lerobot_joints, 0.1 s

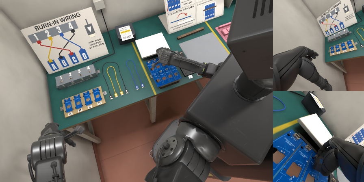R joints 1 14 -17 96 -26 -73 51, 471 -266 825, -1 -20 -98, 85 -52 10, 0, tips 14 30 90, 16 46 92, 5 38 54, -9 35 48, -18 35 44. L joints 31 109 -34 129 79 -47 39, 413 386 1157, 0 0 -100, -100 0 0, 81, tips 13 10 103, 18 -89 104, 3 -90 105, -11 -90 102, -24 -88 86. Torso joints 843. Base. Camera 113 267 1738, 33 -26 -91, -76 -65 -9
{"right_j1.pos": 1.0, "right_j2.pos": 13.5, "right_j3.pos": -16.8, "right_j4.pos": 96.4, "right_j5.pos": -26.0, "right_j6.pos": -73.3, "right_j7.pos": 51.4, "right_grip.pos": 0, "right_thumb_x.pos": 14.4, "right_thumb_y.pos": 30.2, "right_thumb_z.pos": 90.2, "right_index_x.pos": 15.9, "right_index_y.pos": 46.1, "right_index_z.pos": 91.6, "right_middle_x.pos": 5.3, "right_middle_y.pos": 37.7, "right_middle_z.pos": 53.8, "right_ring_x.pos": -8.8, "right_ring_y.pos": 35.1, "right_ring_z.pos": 48.2, "right_little_x.pos": -18.2, "right_little_y.pos": 34.5, "right_little_z.pos": 43.7, "left_j1.pos": 30.9, "left_j2.pos": 108.7, "left_j3.pos": -34.2, "left_j4.pos": 129.1, "left_j5.pos": 78.9, "left_j6.pos": -47.2, "left_j7.pos": 38.6, "left_grip.pos": 100, "left_thumb_x.pos": 12.6, "left_thumb_y.pos": 10.4, "left_thumb_z.pos": 103.3, "left_index_x.pos": 17.7, "left_index_y.pos": -89.0, "left_index_z.pos": 104.3, "left_middle_x.pos": 3.3, "left_middle_y.pos": -89.5, "left_middle_z.pos": 105.3, "left_ring_x.pos": -10.6, "left_ring_y.pos": -90.1, "left_ring_z.pos": 102.1, "left_little_x.pos": -23.7, "left_little_y.pos": -87.9, "left_little_z.pos": 85.7, "t1.pos": 842.8, "forward.pos": 0.0, "left.pos": 0.0, "turn_left.pos": 0.0}

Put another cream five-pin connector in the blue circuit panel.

{"right_j1.pos": 1.0, "right_j2.pos": 13.5, "right_j3.pos": -16.8, "right_j4.pos": 96.4, "right_j5.pos": -26.0, "right_j6.pos": -73.3, "right_j7.pos": 51.4, "right_grip.pos": 3, "right_thumb_x.pos": 14.6, "right_thumb_y.pos": 28.7, "right_thumb_z.pos": 90.1, "right_index_x.pos": 15.9, "right_index_y.pos": 49.1, "right_index_z.pos": 91.6, "right_middle_x.pos": 5.3, "right_middle_y.pos": 37.7, "right_middle_z.pos": 53.8, "right_ring_x.pos": -9.0, "right_ring_y.pos": 35.3, "right_ring_z.pos": 48.1, "right_little_x.pos": -17.6, "right_little_y.pos": 33.8, "right_little_z.pos": 44.4, "left_j1.pos": 30.9, "left_j2.pos": 108.6, "left_j3.pos": -34.1, "left_j4.pos": 129.1, "left_j5.pos": 78.9, "left_j6.pos": -47.2, "left_j7.pos": 38.6, "left_grip.pos": 100, "left_thumb_x.pos": 12.6, "left_thumb_y.pos": 10.4, "left_thumb_z.pos": 103.3, "left_index_x.pos": 17.7, "left_index_y.pos": -89.0, "left_index_z.pos": 104.3, "left_middle_x.pos": 3.3, "left_middle_y.pos": -89.5, "left_middle_z.pos": 105.3, "left_ring_x.pos": -10.6, "left_ring_y.pos": -90.1, "left_ring_z.pos": 102.1, "left_little_x.pos": -23.7, "left_little_y.pos": -87.9, "left_little_z.pos": 85.7, "t1.pos": 842.8, "forward.pos": 0.0, "left.pos": 0.0, "turn_left.pos": 0.0}
